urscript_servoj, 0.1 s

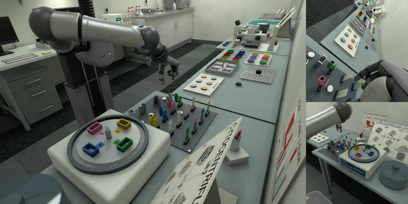R joints 119 37 58 94 -43 -45 -41, 511 -21 194, 0 0 -100, 25 97 0, 28, tips 13 11 104, 13 67 105, 5 37 62, -8 34 55. Torso joints 721. Base. Camera 854 -571 489, -52 67 -52, 81 59 -5
servoj([2.0828, 0.6481, 1.0047, 1.6362, -0.7585, -0.7862, -0.7120])
rq_move(167)
set_thumb([0.013, 0.011, 0.104])
set_index([0.013, 0.067, 0.105])
set_middle([0.005, 0.037, 0.062])
set_ring([-0.008, 0.034, 0.055])
set_torso([0.721])
set_base([0.000, 0.000, 0.0000])

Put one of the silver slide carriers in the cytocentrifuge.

servoj([1.9937, 0.5516, 1.0495, 1.6897, -0.7997, -0.7168, -0.7290])
rq_move(147)
set_thumb([0.013, 0.007, 0.104])
set_index([0.013, 0.071, 0.105])
set_middle([0.005, 0.037, 0.063])
set_ring([-0.009, 0.034, 0.055])
